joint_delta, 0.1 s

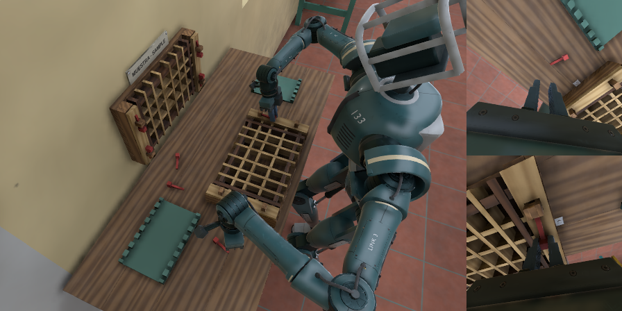R joints 69 63 -86 120 -91 86 -102, 319 -239 87, -25 9 -96, -36 -93 1, 15. L joints 93 70 -96 109 -90 87 -126, 420 340 172, 0 0 -100, 26 -97 0, 18. Torso joints 413. Base. Camera 385 664 1039, 7 -58 -81, -99 -13 1

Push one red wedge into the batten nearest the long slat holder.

R501504500497498502455485 B500500500
